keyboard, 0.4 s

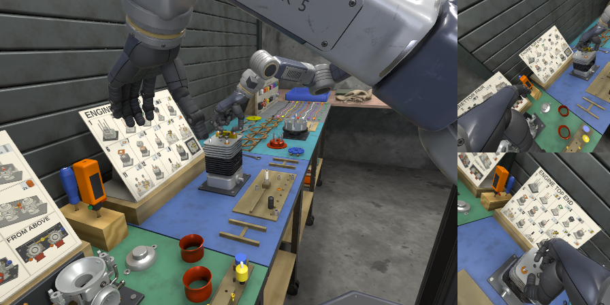R -12 253 808, 0 100 0, -99 0 16, 14, tips 18 26 107, 17 67 108, 7 43 74, -10 41 63, -22 40 57. L -89 101 365, 12 98 13, 72 0 -69, 96, tips 15 23 117, 21 -117 118, 4 -117 119, -13 -117 115, -28 -115 94. Base. Camera 457, -1 37 93, 100 4 0

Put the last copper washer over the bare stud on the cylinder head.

R> d65 f20 s11 e15 x1 ring 0 -1 1 little 0 -1 2
